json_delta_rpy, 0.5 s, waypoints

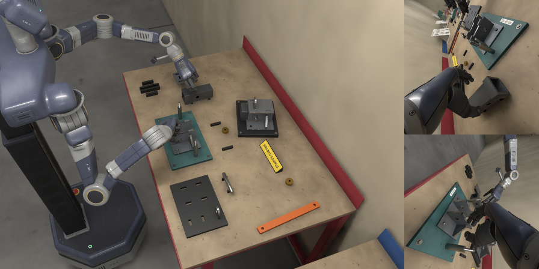R 436 -238 124, 55 -1 -84, 15 99 8, 19, tips 15 30 124, 24 64 125, 6 64 125, -10 41 65, -21 39 59. L 628 51 98, 41 -5 -91, 11 99 0, 67, tips 15 -7 124, 24 -89 125, 6 -90 125, -10 -40 65, -21 -39 59. Base. Camera 141 -1102 1197, 28 59 -76, 90 -43 0

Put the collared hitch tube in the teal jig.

{"right": {"position": {"x": -14.6, "y": -75.2, "z": 12.6}, "rotation": {"roll": 8.6, "pitch": 0.8, "yaw": -8.8}, "thumb": {"thumb_x": 0.1, "thumb_y": 0.3, "thumb_z": 0.0}, "middle": {"middle_x": 0.0, "middle_y": 0.1, "middle_z": 0.0}, "ring": {"ring_x": 0.0, "ring_y": -0.5, "ring_z": 0.3}, "little": {"little_x": 0.6, "little_y": 0.1, "little_z": -0.2}}, "left": {"position": {"x": 0.3, "y": -0.4, "z": -0.2}, "rotation": {"roll": 0.2, "pitch": 0.2, "yaw": 0.0}, "grip": 0.76, "thumb": {"thumb_x": 0.0, "thumb_y": 4.2, "thumb_z": -0.1}, "index": {"index_x": 0.0, "index_y": -2.0, "index_z": -0.1}, "middle": {"middle_x": 0.0, "middle_y": -0.4, "middle_z": 0.0}, "ring": {"ring_x": -0.1, "ring_y": -0.1, "ring_z": 1.2}, "little": {"little_x": 0.3, "little_y": 0.0, "little_z": -0.1}}}
